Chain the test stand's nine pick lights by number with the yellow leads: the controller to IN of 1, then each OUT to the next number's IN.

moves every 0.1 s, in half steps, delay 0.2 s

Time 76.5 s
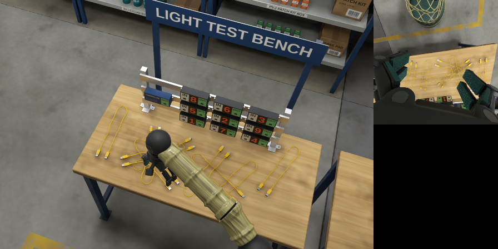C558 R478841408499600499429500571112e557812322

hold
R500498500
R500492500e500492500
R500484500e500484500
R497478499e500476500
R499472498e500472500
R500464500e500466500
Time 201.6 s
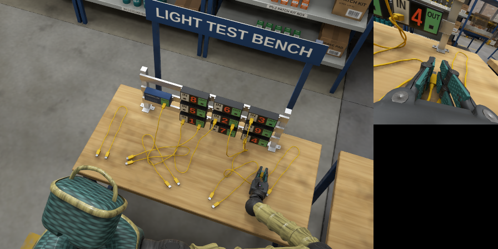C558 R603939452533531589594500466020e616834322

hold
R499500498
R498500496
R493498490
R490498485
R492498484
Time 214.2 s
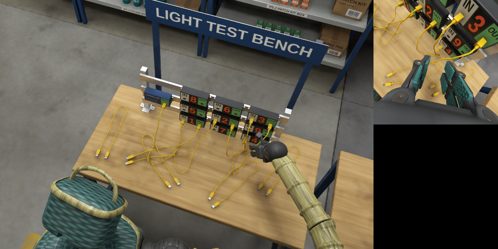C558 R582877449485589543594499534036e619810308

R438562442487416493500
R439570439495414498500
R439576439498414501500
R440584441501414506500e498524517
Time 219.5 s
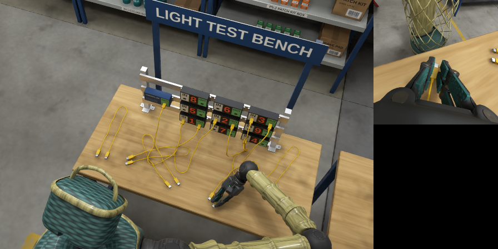C558 R544932413445576466449501586016e615833332

R520480492510568468500
R521482493509572469500
R523484493505574475500
R523488493501574479500
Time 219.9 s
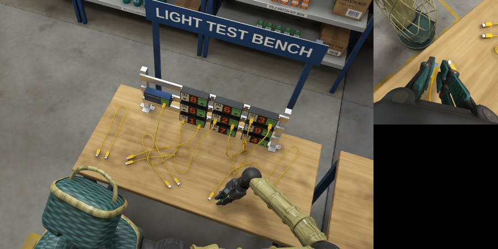C558 R549927411456590496494502600016e618821316

R523492493500574487500
R523494493499574494500
R522498491501574497500
R520500492502572499500
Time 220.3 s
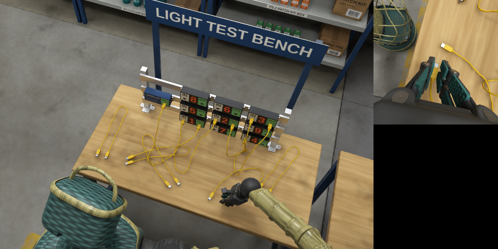C558 R554925410470594517549500587016e619813305

R520502492503570501500
R520504494507562505500
R516506496514556506500
R517506494519552506500
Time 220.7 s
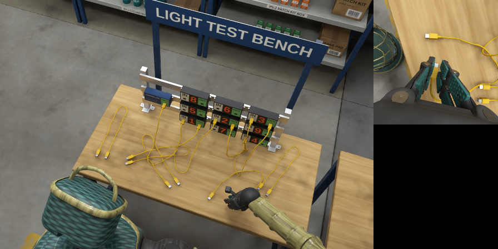C558 R559926408481593532585500552016e618810299

R515506494521544505500
R510506497522536504500
R511506499525534505500
R510506497527532504500
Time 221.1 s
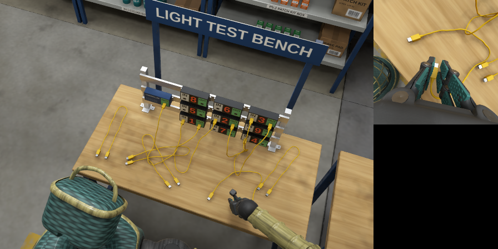C558 R562927407492586550598498520016e618808294

R507506496528528501500
R506504499529524499500
R507504501529522496500
R507502501529520496500
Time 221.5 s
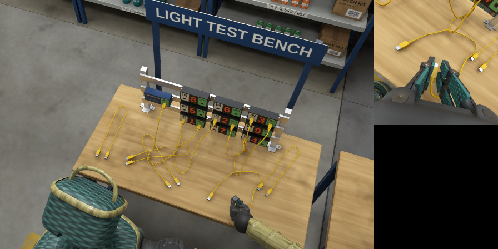C558 R564929406501576565600498500016e618808293

R507504501530520498500
R508506498537526497500
R510508497546532494500e505548576
R511516508546528494500e502554605
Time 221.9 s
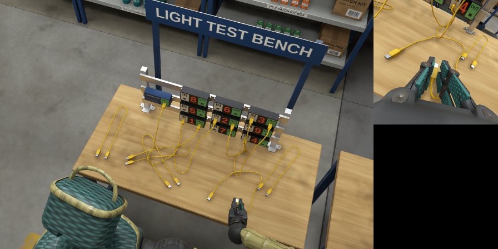C558 R566930406517556581598497481016e618814299

R514526527537518494500
R515530537524510494500
R511528535
R509520527502502499500
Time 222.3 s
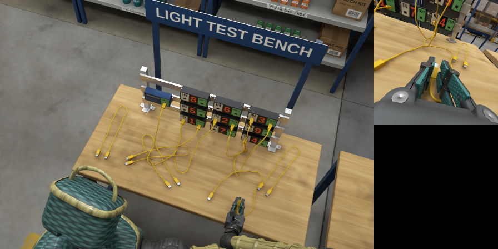C558 R569935410531532590594501467016e618824319

R506512517
R501508511
R498506505
R499504503
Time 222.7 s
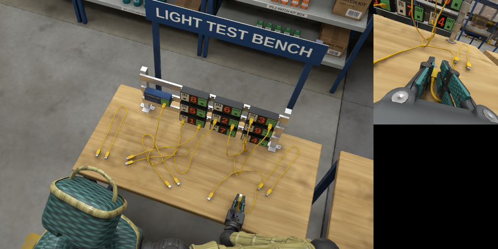C558 R571939415532531590594501466016e617827324

R500504500
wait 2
R500502500497500499490
hold
R500502500500500500500
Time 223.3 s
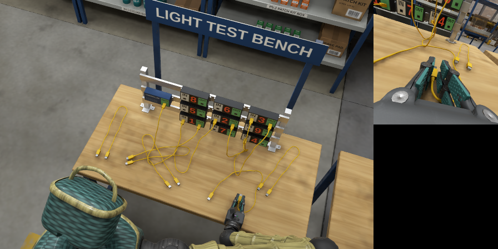C558 R571939415532530590594501466016e617827325

hold
hold
R500500500
R501494502
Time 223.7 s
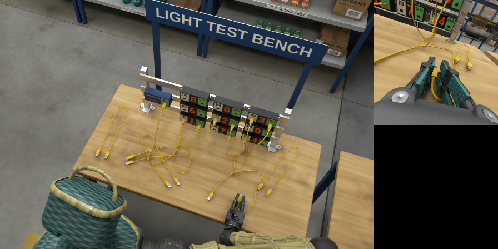C558 R571939415532530590594500466015e617827325

R504468503
R509442509
R525430532
R545432558502500499500
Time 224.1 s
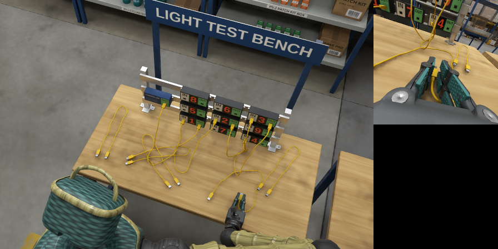C558 R572933416532531589594500466015e618823319

R561444579504500498500
R567456591504500500500
R560472604
R550488609
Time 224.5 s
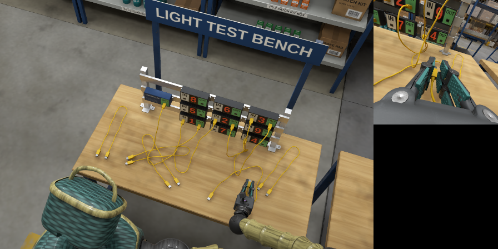C558 R584920432532529590594501466015e619818314

R540496608
R534498602e494508566
R528500589e492514558
R525500575e493508551
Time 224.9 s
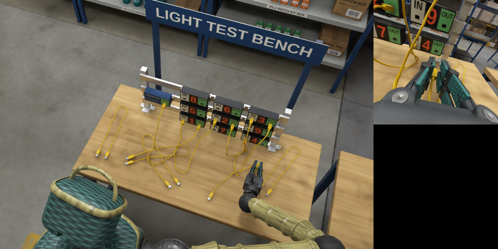C558 R595919456532528590594501466015e618819327

R519500558e493502544
R512498545e494504532
R507500530
R502500517
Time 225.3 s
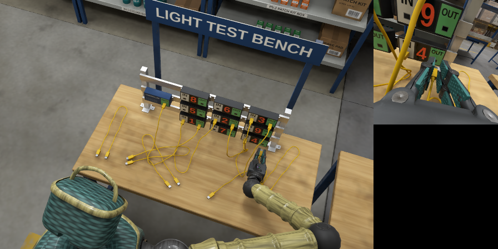C558 R600919470532528590594501466015e616820336

R504498507
R502498504
hold
hold
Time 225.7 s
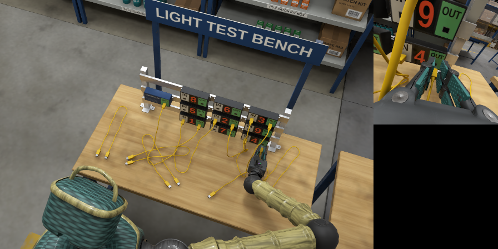C558 R600919472532529590594501466015e616820338

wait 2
R498500505
R500500509
R501500511501498502500
R501500511
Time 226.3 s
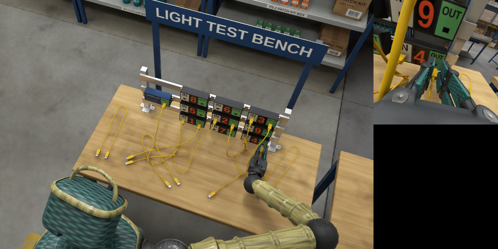C558 R600919473532529590594501466015e616821339

R501500511
R501500511
R504500512
R504498512
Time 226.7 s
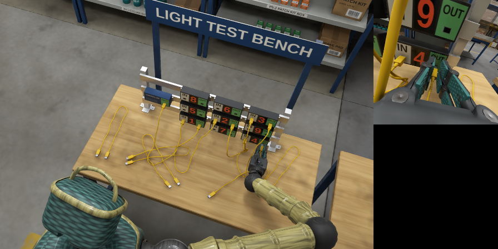C558 R601919475531529591594502467015e615821341

R498500501
hold
hold
hold
